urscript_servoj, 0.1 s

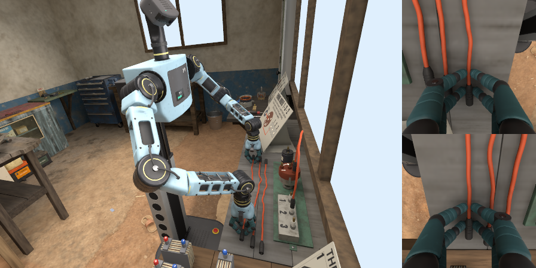R joints 26 46 -60 88 48 -69 37, 395 -275 16, 0 0 -100, 100 2 0, 4, tips 19 -9 132, 19 10 132, -19 13 131, -19 -13 131. L joints 24 39 -60 88 43 -72 44, 389 194 16, 0 0 -100, -100 -1 0, 4, tips 18 9 132, 19 -11 132, -19 -13 131, -19 14 131. Torso joints 879. Base. Camera 483 -825 708, -32 84 -44, 95 30 -11
servoj([0.4475, 0.8074, -1.0551, 1.5384, 0.8441, -1.1991, 0.6524]) # right
rq_move(247) # right
set_thumb([0.019, -0.009, 0.132]) # right
set_index([0.019, 0.010, 0.132]) # right
set_middle([-0.019, 0.013, 0.131]) # right
set_ring([-0.019, -0.013, 0.131]) # right
servoj([0.4247, 0.6721, -1.0444, 1.5354, 0.7559, -1.2527, 0.7646]) # left
rq_move(247) # left
set_thumb([0.018, 0.009, 0.132]) # left
set_index([0.019, -0.011, 0.132]) # left
set_middle([-0.019, -0.013, 0.131]) # left
set_ring([-0.019, 0.014, 0.131]) # left
set_torso([0.879])
set_base([0.000, 0.000, 0.0000])

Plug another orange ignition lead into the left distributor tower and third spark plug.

servoj([0.4399, 0.8231, -1.0472, 1.5569, 0.8548, -1.1890, 0.6539]) # right
rq_move(255) # right
set_thumb([0.019, 0.007, 0.124]) # right
set_index([0.019, -0.012, 0.120]) # right
set_middle([-0.019, -0.008, 0.121]) # right
set_ring([-0.019, 0.006, 0.122]) # right
servoj([0.4206, 0.6857, -1.0390, 1.5579, 0.7565, -1.2555, 0.7743]) # left
rq_move(255) # left
set_thumb([0.018, -0.007, 0.124]) # left
set_index([0.019, 0.012, 0.120]) # left
set_middle([-0.019, 0.008, 0.121]) # left
set_ring([-0.019, -0.007, 0.121]) # left
set_base([0.000, 0.000, 0.0002])
